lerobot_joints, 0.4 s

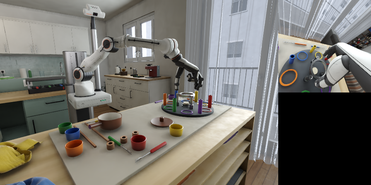R joints -31 48 52 8 56 -56, 709 490 156, 0 0 -100, 49 87 0, 113, tips 21 -1 177, 34 133 178, 9 133 178, -14 57 94, -31 56 83. Torso joints 511. Base. Camera 1275 -280 315, -81 56 -20, 57 82 -3
{"j1.pos": -31.1, "j2.pos": 48.4, "j3.pos": 52.4, "j4.pos": 8.4, "j5.pos": 56.4, "j6.pos": -55.7, "grip.pos": 83, "thumb_x.pos": 21.0, "thumb_y.pos": -0.9, "thumb_z.pos": 176.7, "index_x.pos": 33.9, "index_y.pos": 133.2, "index_z.pos": 178.0, "middle_x.pos": 9.2, "middle_y.pos": 133.2, "middle_z.pos": 178.0, "ring_x.pos": -13.7, "ring_y.pos": 57.4, "ring_z.pos": 93.6, "little_x.pos": -30.6, "little_y.pos": 55.8, "little_z.pos": 82.8, "t1.pos": 511.1, "forward.pos": 0.0, "left.pos": 0.0, "turn_left.pos": 0.0}

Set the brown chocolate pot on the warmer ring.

{"j1.pos": -31.1, "j2.pos": 48.6, "j3.pos": 52.1, "j4.pos": 8.2, "j5.pos": 56.5, "j6.pos": -55.6, "grip.pos": 83, "thumb_x.pos": 21.1, "thumb_y.pos": -0.8, "thumb_z.pos": 176.8, "index_x.pos": 33.9, "index_y.pos": 133.4, "index_z.pos": 178.0, "middle_x.pos": 9.1, "middle_y.pos": 133.5, "middle_z.pos": 178.0, "ring_x.pos": -13.7, "ring_y.pos": 56.9, "ring_z.pos": 93.0, "little_x.pos": -29.8, "little_y.pos": 56.0, "little_z.pos": 84.3, "t1.pos": 511.1, "forward.pos": 2.1, "left.pos": 16.0, "turn_left.pos": 0.0}
